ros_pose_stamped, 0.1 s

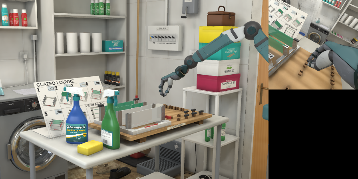R 362 -584 176, 34 -3 -94, 4 -100 5, 9, tips 15 36 124, 21 60 125, 4 59 125. Base. Camera 1811 652 520, -69 -70 -17, -72 70 1
pose: {position: {x: 0.3623, y: -0.5844, z: 0.1761}, orientation: {x: 0.985, y: 0.021, z: 0.170, w: 0.020}}
gripper: {position: 0.0086}
thumb: {thumb_x: 0.0152, thumb_y: 0.0359, thumb_z: 0.1242}
index: {index_x: 0.0208, index_y: 0.0599, index_z: 0.1249}
middle: {middle_x: 0.0036, middle_y: 0.0591, middle_z: 0.1254}
base: {forward: 0.0000, left: 0.0000, turn_left: 0.000}

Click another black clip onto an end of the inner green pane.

pose: {position: {x: 0.3733, y: -0.6092, z: 0.1749}, orientation: {x: 0.985, y: 0.021, z: 0.171, w: 0.023}}
gripper: {position: 0.0000}
thumb: {thumb_x: 0.0166, thumb_y: 0.0531, thumb_z: 0.1181}
index: {index_x: 0.0209, index_y: 0.0495, index_z: 0.1217}
middle: {middle_x: 0.0043, middle_y: 0.0528, middle_z: 0.1230}
base: {forward: -0.0001, left: 0.0000, turn_left: 0.000}
